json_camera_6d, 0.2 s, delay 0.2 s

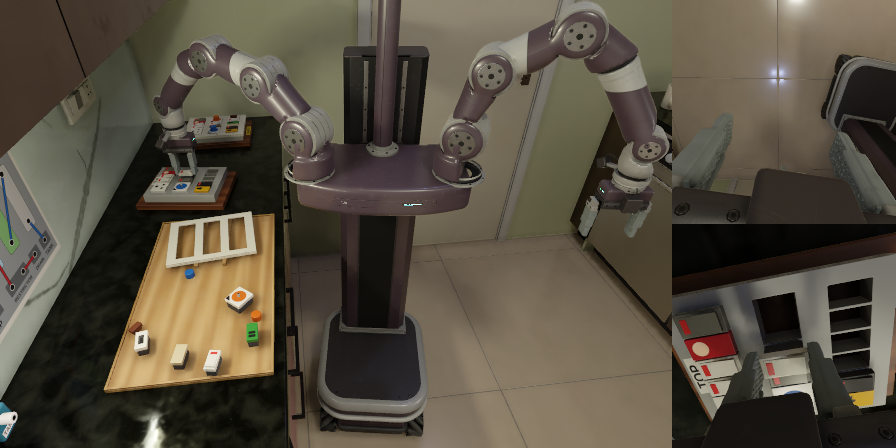R -488 -177 1387, 2 80 60, 100 -1 -3, 44. L 638 13 1004, 2 79 61, -100 -2 6, 94. Base. Camera 770, -2 -79 -61
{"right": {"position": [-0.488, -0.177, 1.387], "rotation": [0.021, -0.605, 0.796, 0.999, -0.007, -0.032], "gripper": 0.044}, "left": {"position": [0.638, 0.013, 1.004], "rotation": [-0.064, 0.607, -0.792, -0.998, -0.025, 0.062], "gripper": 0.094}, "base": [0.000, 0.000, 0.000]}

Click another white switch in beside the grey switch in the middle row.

{"right": {"position": [-0.486, -0.167, 1.394], "rotation": [0.021, -0.606, 0.795, 0.999, -0.007, -0.032], "gripper": 0.034}, "left": {"position": [0.639, 0.013, 1.004], "rotation": [-0.064, 0.607, -0.792, -0.998, -0.025, 0.062], "gripper": 0.094}, "base": [0.000, 0.000, 0.000]}
